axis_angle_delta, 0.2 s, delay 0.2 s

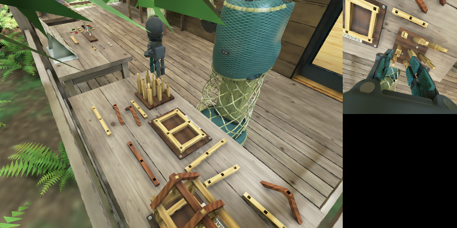R 664 -132 223, 0 0 -100, -8 -100 0, 46. Base. Camera 1229 564 743, -50 -52 -69, -72 70 0

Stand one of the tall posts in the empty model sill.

position: 0.1 0.5 -3.0; rotation: 0.14 -0.20 -0.97 2.1; gripper: 4.6
base: 0.0 0.0 0.0
